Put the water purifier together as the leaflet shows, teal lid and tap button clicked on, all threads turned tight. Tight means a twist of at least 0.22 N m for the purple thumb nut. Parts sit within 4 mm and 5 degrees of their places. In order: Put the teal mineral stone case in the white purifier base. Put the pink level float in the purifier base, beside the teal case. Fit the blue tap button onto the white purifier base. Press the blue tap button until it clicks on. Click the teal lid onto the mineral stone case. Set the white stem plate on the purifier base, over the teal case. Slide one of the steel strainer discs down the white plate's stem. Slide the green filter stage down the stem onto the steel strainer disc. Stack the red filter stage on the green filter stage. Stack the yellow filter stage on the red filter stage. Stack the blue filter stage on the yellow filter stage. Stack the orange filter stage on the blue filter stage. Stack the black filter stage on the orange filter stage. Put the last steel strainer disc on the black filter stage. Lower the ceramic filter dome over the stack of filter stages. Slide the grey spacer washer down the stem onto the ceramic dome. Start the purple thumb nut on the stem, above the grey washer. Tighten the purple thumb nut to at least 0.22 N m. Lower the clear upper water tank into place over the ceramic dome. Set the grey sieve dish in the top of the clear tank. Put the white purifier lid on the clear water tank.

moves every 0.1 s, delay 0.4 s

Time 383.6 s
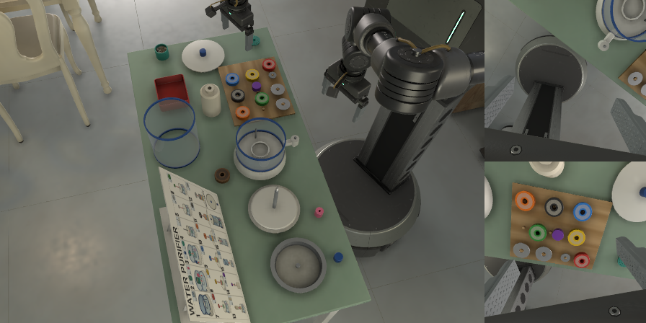C561 R496770517500600500439500579110e498654557 L567754437500600500439500579110e574659383

hold
L501499494500497500500
L503498485500493500500
L503497470500489500500
L502496456500487500500
L498495447500486500500
L493494445500485500500
L491494445500486500500
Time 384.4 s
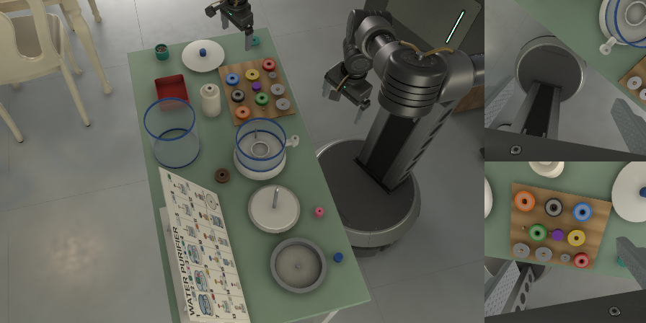C561 R495770517500600500439500579110e498654557 L568753434500600500434500575110e575659380

L493494446500486500500
L500494447500486500500
L508494446500485500500
L518495449499485500500
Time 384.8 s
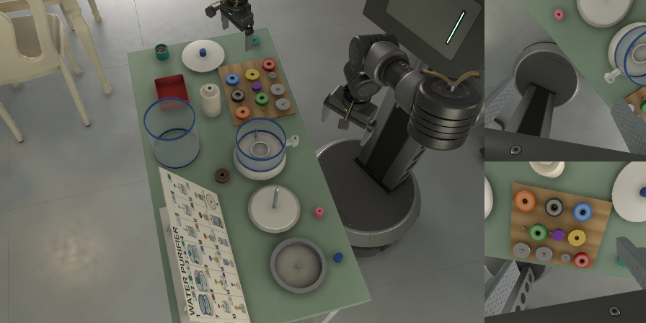C561 R496770516500600500439500579110e498654557 L566751412500600500420500560110e585657363

L528496452499486500500e543494468
L533496456500486500500e546495470
L535496458500486500500e549496472
L532498460500485500500
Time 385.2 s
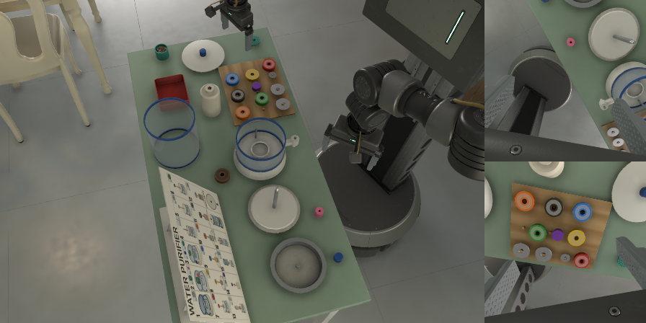C561 R495770517500600500439500579110e498654557 L567749391500600501410500543110e599656347

L526500463500486500500
L517502471500487500500
L509503480499489499500
L503503489499493499500
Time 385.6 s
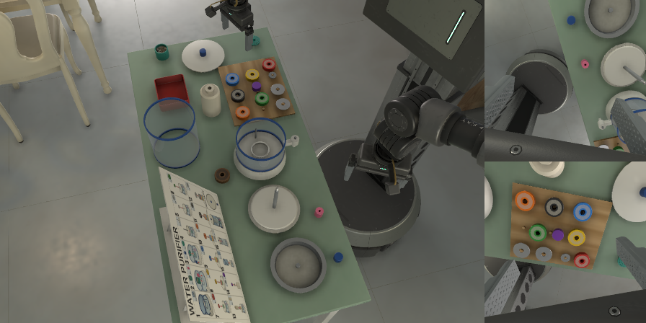C561 R495770517500600500439500579110e498654557 L580747372500600500403500524110e618655335

L500502496
hold
hold
hold
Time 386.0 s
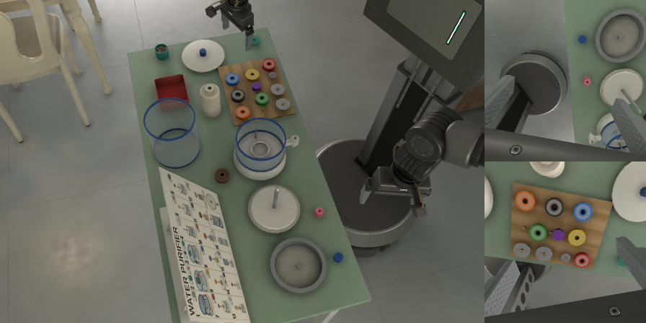C561 R496770516500600500439500579110e498654557 L587748362500600500400500507110e631656328

hold
R499499501
R497499503500501500500
R494499506500502501500
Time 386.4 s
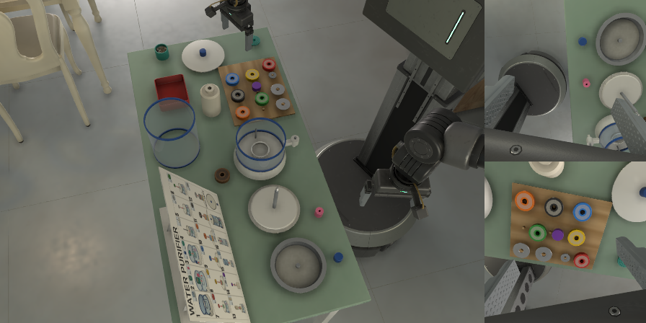C561 R495770517500600500439500579110e498654557 L586749361500600500400500506110e632657328

R490498509500502502500e504498508
R487497512499503502500e506496509
R484496514499504502500
R482496518499504502500
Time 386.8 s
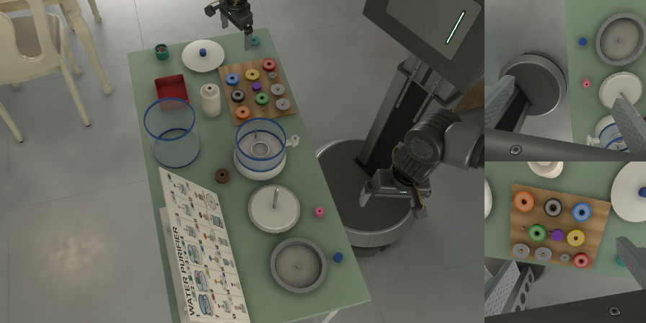C561 R495770517500600500439500580110e498654558 L586749361500600500400500506110e632657328

R481496520499505502500e511498519
R480497524498505502500e512499519
R479498526498506502500e513500521
R480499527497506503500e514504522
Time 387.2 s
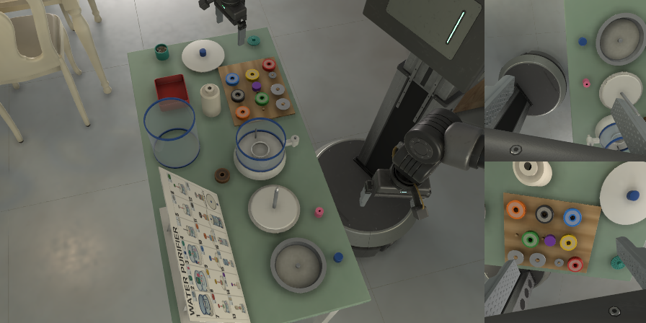C561 R489769522497600499443499582110e501652562 L587749361500600500400500506110e632657328

R481500528497506502500
R482502529496506502500
R484505529496506502500
R486509528495505501500e515515522
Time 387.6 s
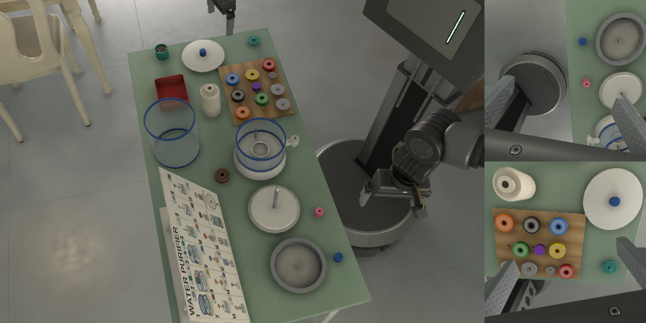C561 R481767532494600496450500586110e506653570 L586749361500600500400500506110e632657328

R487512527494504501500e515520522
R489515523493503501500e514524520
R490518519493502501500e512526517
R491521515493502500500e508529512
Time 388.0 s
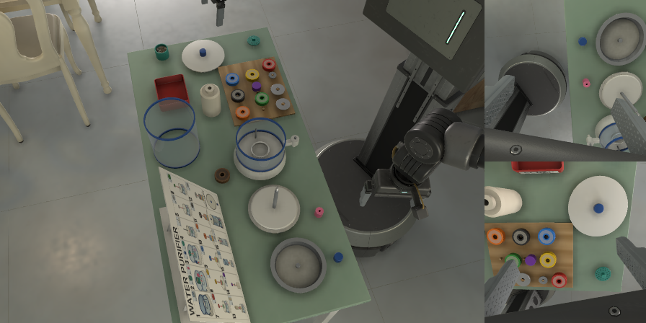C561 R474769544491599491457504590110e512656580 L586749361500600500400500506110e632657328

R492523510493500500500e506532509
R493526504493498501500e504532507
R492527498492497501500e500533501
R491526493493496501500
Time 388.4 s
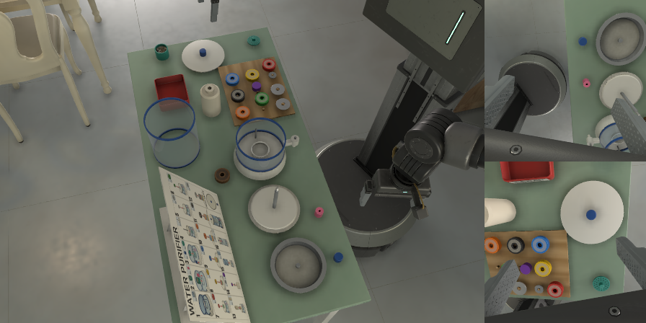C561 R469775553490598481460513591110e518665588 L587749361500600500400500506110e632657328

R488524488493494502500
R487523484494492503500e493528490
R485520480494491503500e489523485
R482516477494490504500e487520482
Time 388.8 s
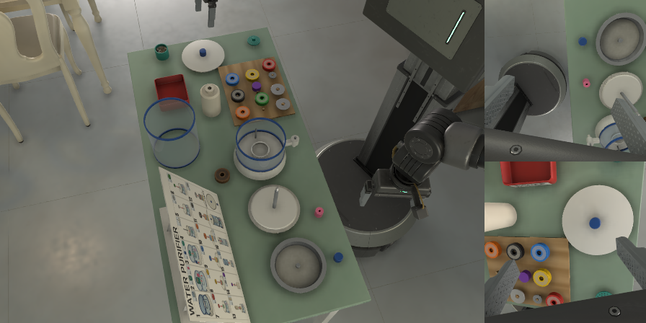C561 R466786554491595471458523588110e519678590 L587749361500600500400500506110e632657328

R480513475495490505500e485518480
R479509476497490505500e485516479
R476504477498490506500e482510477
R474501483500492506500e482505477
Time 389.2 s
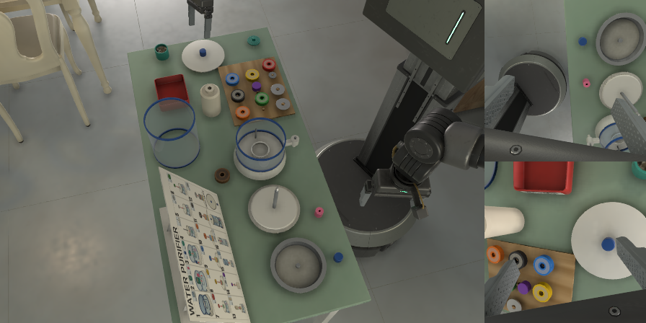C561 R460795547491592461447529580110e516690586 L587749361500600500400500506110e632657328

R471498494503497505500e484502479
R469497507506502504500e486500481
R468495519507507503500e487496483
R468493527508510503500e490495486
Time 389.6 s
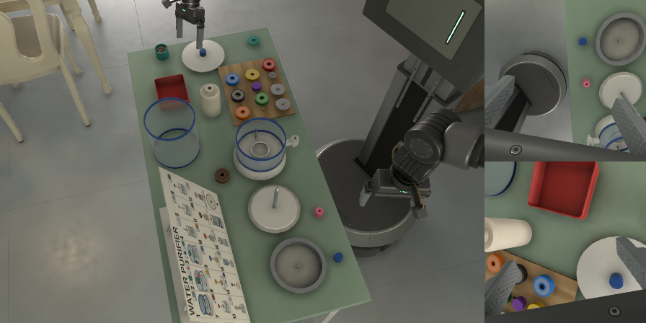C561 R451798538491589455434528570110e510696577 L586749361500600500400500506110e632657328

R469490530509511503500e491493487
R471488529508510504500e493494490
R473485526507509504500e494492491
R477485523506508504500e494493493
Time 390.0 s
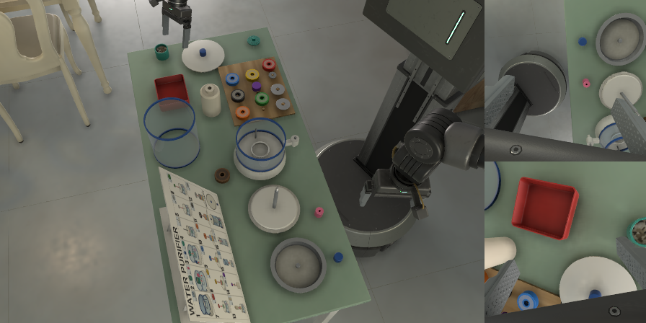C561 R439797542485592463436519574110e504696569 L586749361500600500400500506110e632657328

R480485519506507504500e494493494
R484487517505506503500e497494495
R488489513503505502500e497496496
R492493509502503502500e497497498
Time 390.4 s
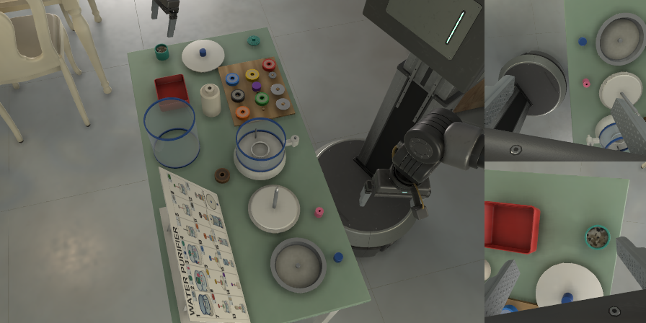C561 R427792553476594475446508584110e500694565 L586749361500600500400500506110e632657328

R495496505
hold
R500499500500501500500
hold
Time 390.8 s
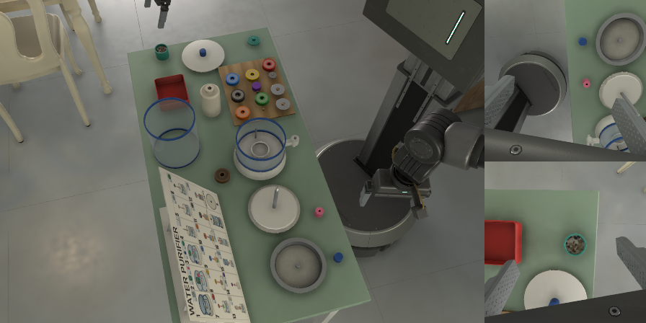C561 R421786559471594483453501588110e499691562 L586749361500600500400500506110e632657328

hold
R500500500500500500460
R500497500500500500460
R500494500501499500460
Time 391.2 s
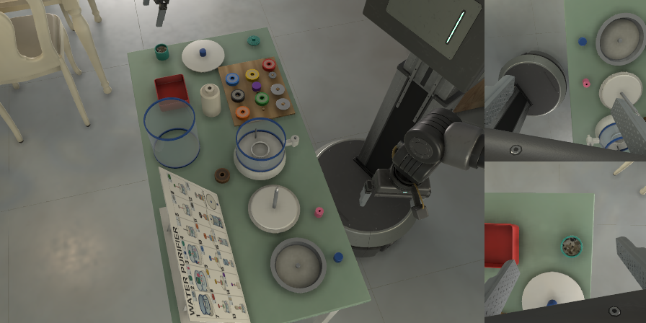C561 R420786560470594484454500589110e498691562 L586749361500600500400500506110e632657328

R501495500501499500471
R501498499500500500500
hold
hold
hold
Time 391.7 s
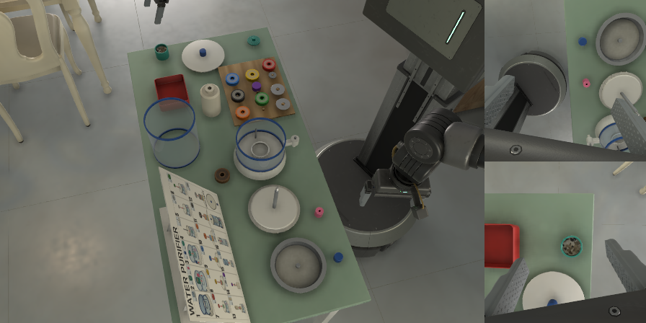C561 R420785560470594484454500589087e498690562 L586749361500600500400500506110e632657328

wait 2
R500501500 L501501500
R500506500e500506500 L501506500e501506500
R500512500e500513500 L500513500e501513500
R500519500e500520501 L500519500e501519500
R499524500e500524499 L499524500e500523500
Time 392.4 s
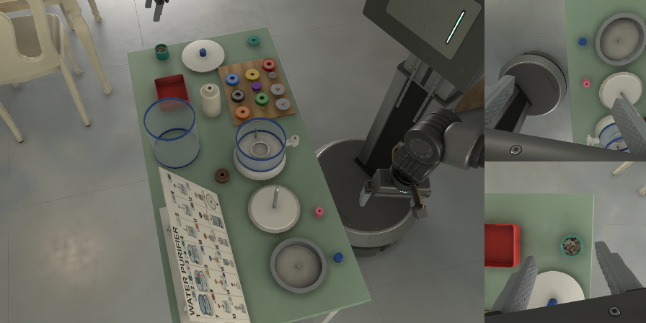C561 R420784560470594484453500588066e499689563 L586749361500600500400500506110e632657328

R500530500e500528498 L500529500e499528499
R500529500e500528498 L500529500e499528499
R501525500e500525500 L501525500e500525499
R500521500e500521500 L500521500e501521500
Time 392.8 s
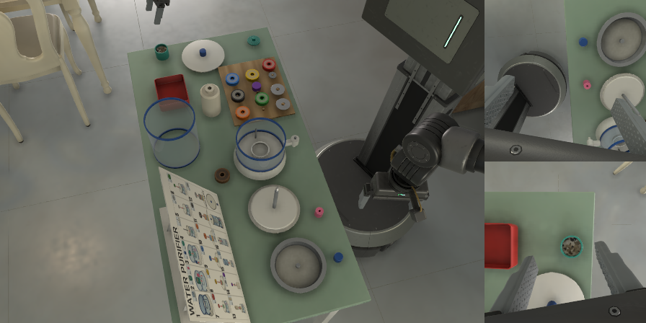C561 R420789560470594484453500588066e499694563 L587753361500600500400500506110e632661328

R501520500e500521501 L501521500e501521500
R500521500e500522500 L500522500e501522500
R500522500e500523500 L500523500e501523500
R500523500e500523500 L500523500e500523500
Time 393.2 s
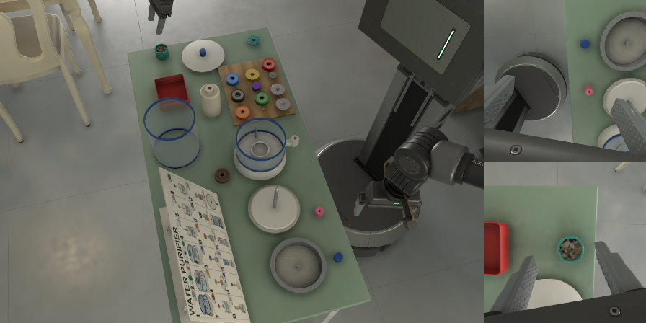C561 R420801560470594484453500588066e498705562 L586765361500600500400500506110e631672328

R500522500e500523500 L500522500e501522500
R500523500e500523500 L500523500e500523500
R500522500e500523500 L500522500e501523500
R500519500e501520502 L501519500e502520500
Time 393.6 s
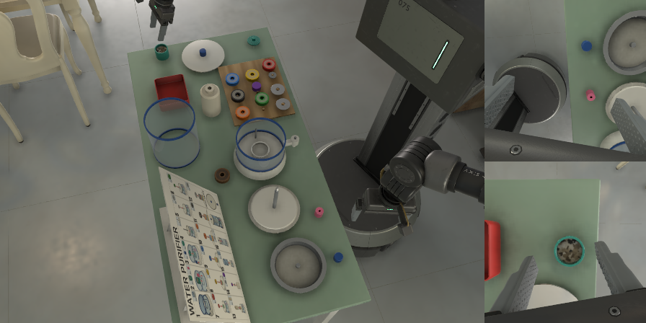C561 R420809560470594484453500588066e498714562 L587774361500600500400500506110e631681328

R500511500e501513503 L500512500e502513500
hold
hold
hold
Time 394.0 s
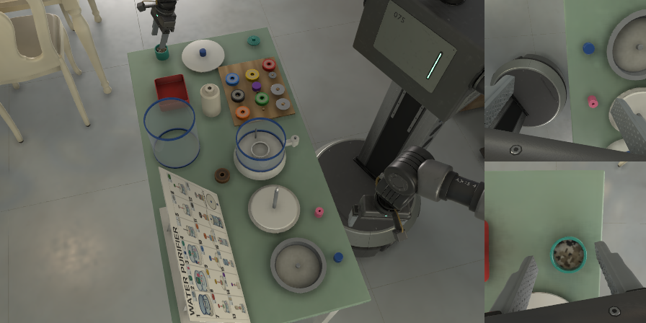C561 R420819560470594484453500588066e498724562 L587783361500600500400500506110e631691328

hold
R500501500
hold
R500506500
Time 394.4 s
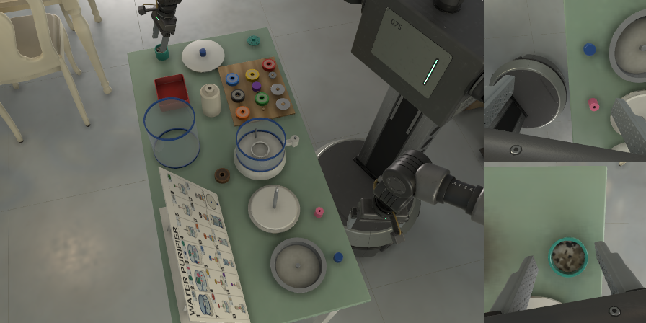C561 R420822560470594484453500588066e499727563 L586786361500600500400500506110e632694328

R501515500 L501500500
R501522499
R500523500
R500520500
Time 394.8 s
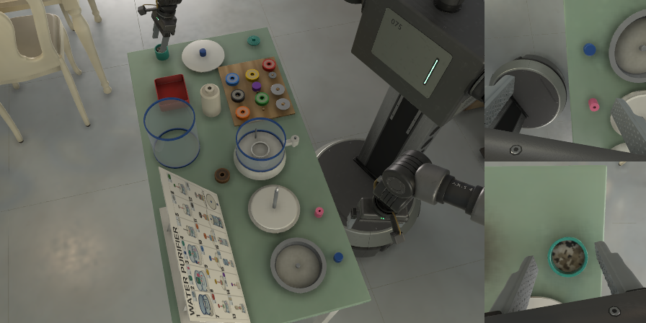C561 R420822560470594484453500588066e499727563 L586786361500600500400500506110e631694328

R501515500
R501509500
hold
hold
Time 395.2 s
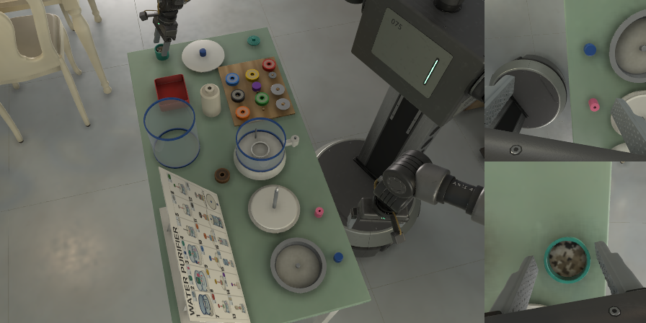C561 R420829560470594484453500588066e498733559 L587786361500600500400500506110e632694328

R499500500500500500473
hold
R500500500
hold
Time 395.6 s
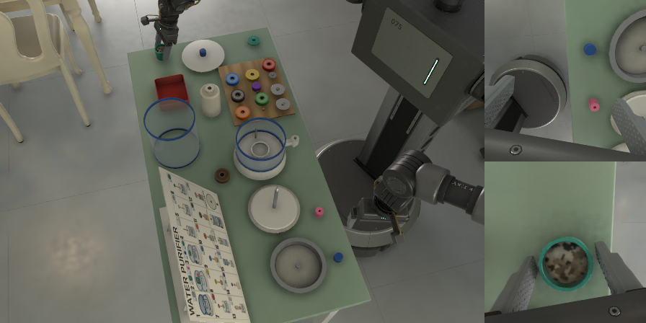C561 R420834560470594484453500588066e498737557 L587786361500600500400500506110e632694328

hold
hold
hold
R501493499500499500500
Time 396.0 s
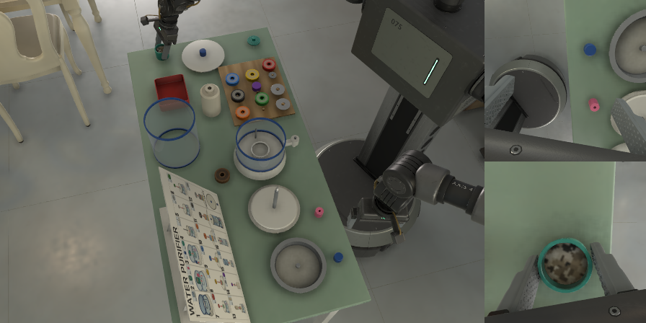C561 R420834560470594484453500588056e498738557 L587786361500600500400500506110e632694328

R502482497500498500500
R509471490500497500500
R519464478500495500500
R527463468500493500500
R531465461499492500500
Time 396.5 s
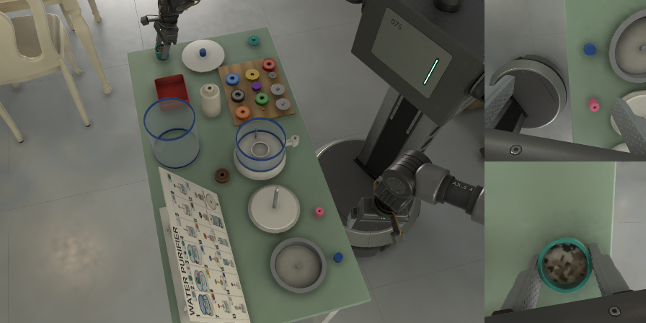C561 R420833560470594484453500588051e498737558 L587786361500600500400500506110e632694328

R533470458499493500500
R535474457500493499500
R535477457500493499500e508488513
R536478456500493499500
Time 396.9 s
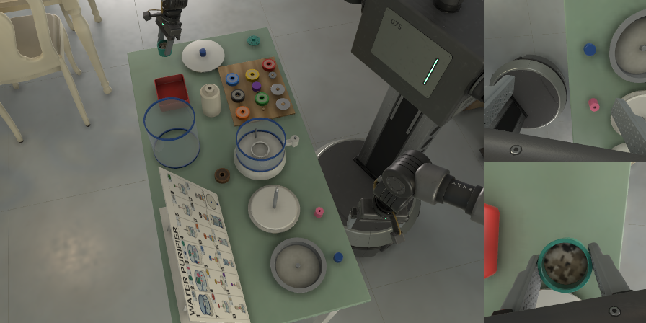C561 R427820552470594483448499585051e502723569 L587786361500600500400500506110e632694328

R536480455500494500500
R537482454500494500500
R537484455499494499500
R536484455499494499500
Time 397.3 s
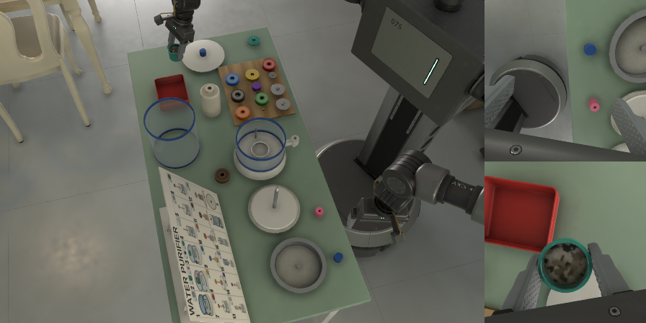C561 R440809535472594480439499579051e508717578 L587786361500600500400500506110e632694328

R537486454500493499500
R538487453500493500500e486492481 Le500500500
R537489454500494500500
R537489454500494499500
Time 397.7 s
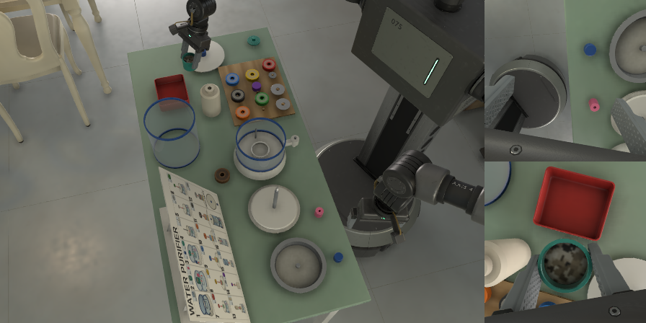C561 R455802517474594477433499574051e508715579 L587786361500600500400500506110e632694328

R538491453500494499500
R538493454500493499500
R538496454499493500500e480490456
R539497453499493500500e480492449
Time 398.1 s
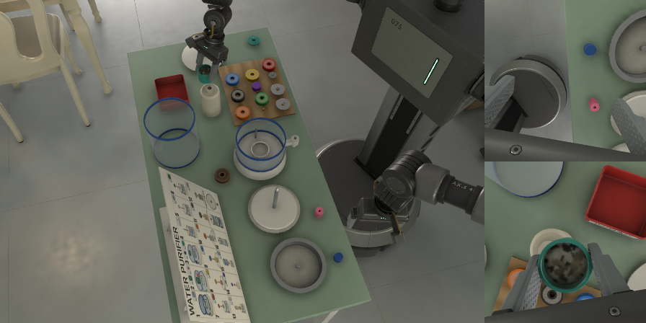C561 R470796499476594475426499568051e503713572 L587786361500600500400500506110e632694328

R538499454500494500500e482493446
R538503454500493499500e484498439
R538508454500493500500e488499436
R537513455500493500500
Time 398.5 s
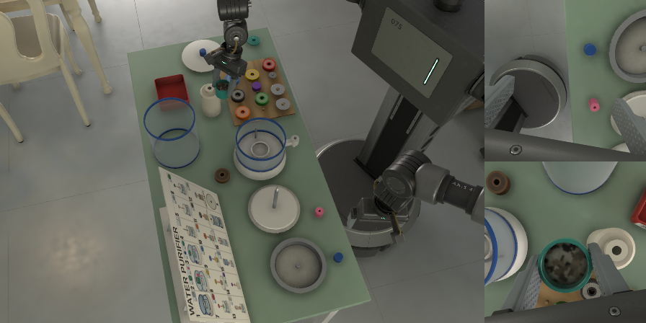C561 R485794480479594473420500561051e495710556 L587786361500600500400500506110e632694328

R535521459500493500500
R530528463500492500500
R523537473499493500500
R514539484499495500500
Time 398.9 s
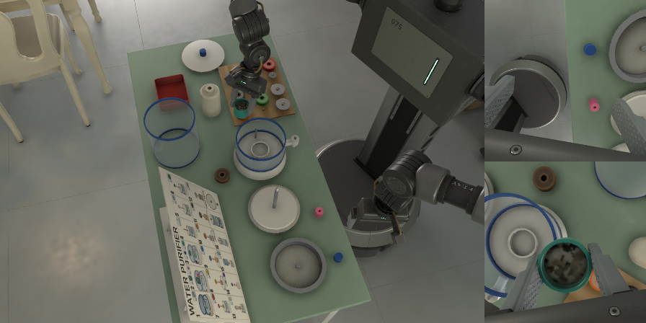C561 R501795461482594471415500553051e488708532 L587786361500600500400500506110e632694328

R506535494
R502528499e502521500
R500517501
R499506501500499500500
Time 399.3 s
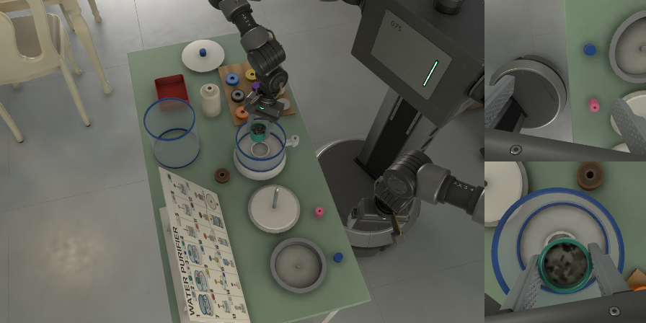C561 R513806445484594470410499544051e487717510 L587786361500600500400500506110e632695328

R500502501
hold
hold
hold
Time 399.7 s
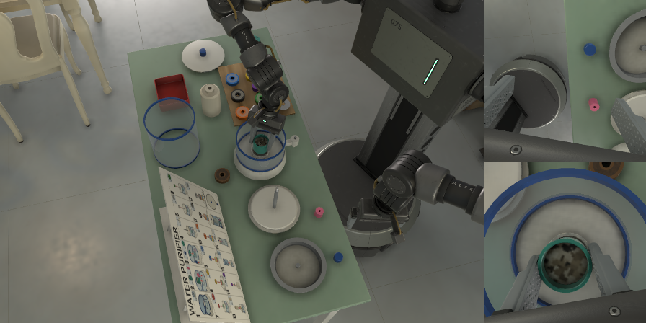C561 R514817444485594469409500542051e488726508 L586786361500600500400500506110e632694328

R500502500
R500504500
R500506501
R500506501
R500506501
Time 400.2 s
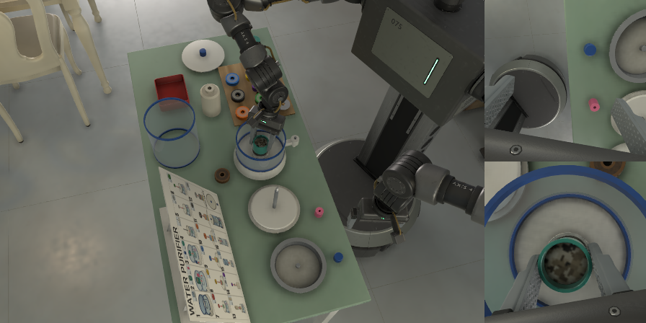C561 R514818444486594469409500541051e488726509 L587786361500600500400500506110e632694328

R500505500
R500505500
R501503500
hold
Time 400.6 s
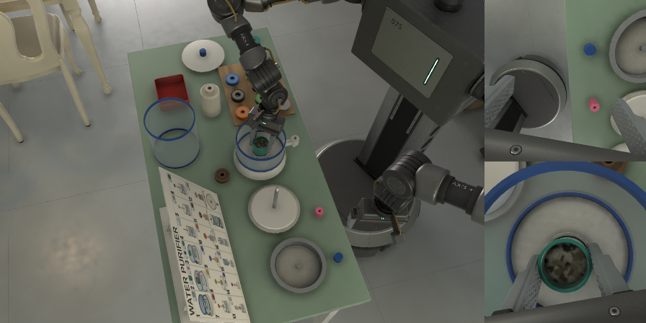C561 R514820444486594469409500541051e488728509 L587786361500600500400500506110e632694328

hold
R500500500500500499513
hold
hold
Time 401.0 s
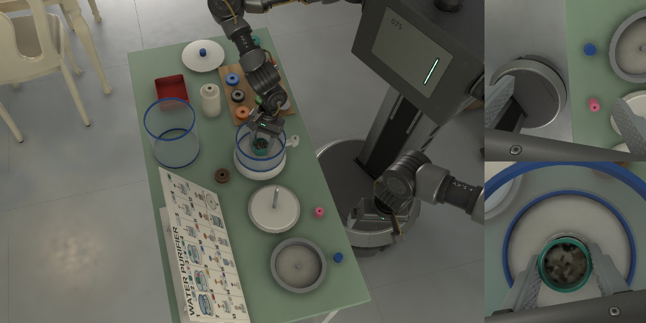C561 R514822444486594469409500541051e488730509 L587786361500600500400500506110e632694328

hold
R500498501
R500487501
R499473502500501500500
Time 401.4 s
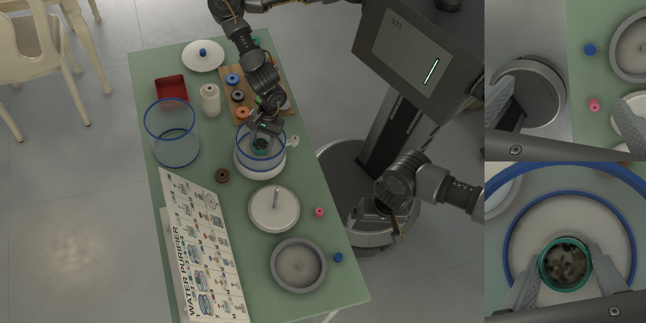C561 R514822444486594469409500541052e488730510 L587786361500600500400500506110e632694328

R494461508500503501500
R488456518500505501487e496462517
R480459530500507500500e496463535
R474466539500508499500
